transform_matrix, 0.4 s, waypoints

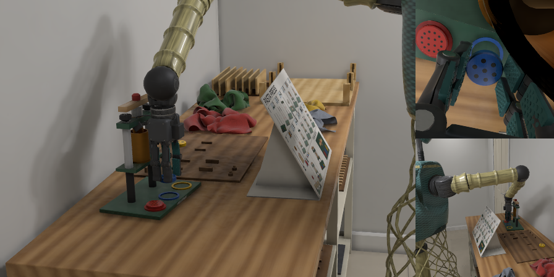R 743 -314 82, -1 0 -100, -75 -66 0, 41. Base. Camera 1359 1244 643, -41 -87 -27, -90 44 -4
matrix: 0.662 -0.749 -0.008 0.743 -0.749 -0.662 0.005 -0.314 -0.009 0.003 -1.000 0.082; gripper: 0.041
base: 0.000 0.000 0.000

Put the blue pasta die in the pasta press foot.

matrix: 0.662 -0.749 -0.003 0.741 -0.749 -0.662 0.007 -0.315 -0.007 -0.002 -1.000 0.053; gripper: 0.031
